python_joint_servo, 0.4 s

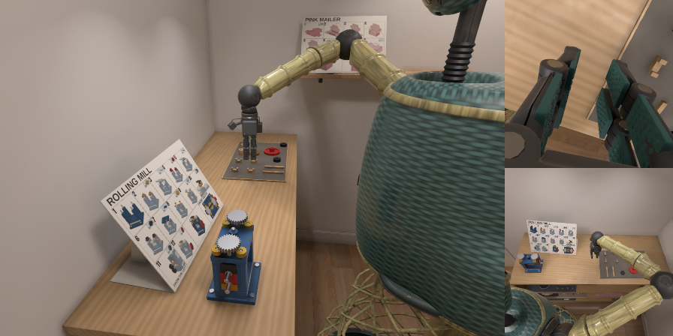R joints 120 39 56 114 107 68 32, 670 -127 157, 0 1 -100, 54 -84 -1, 28. Torso joints 656. Base. Camera 43 771 624, 51 -74 -44, -83 -56 -1
arm.servo_j([2.103, 0.677, 0.977, 1.987, 1.875, 1.193, 0.561])
arm.gripper.move(0.028)
torso.move(0.656)
base.move(0.000, 0.000, 0.000)

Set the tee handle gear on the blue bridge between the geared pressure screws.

arm.servo_j([2.039, 0.797, 0.979, 1.853, 1.826, 1.253, -0.190])
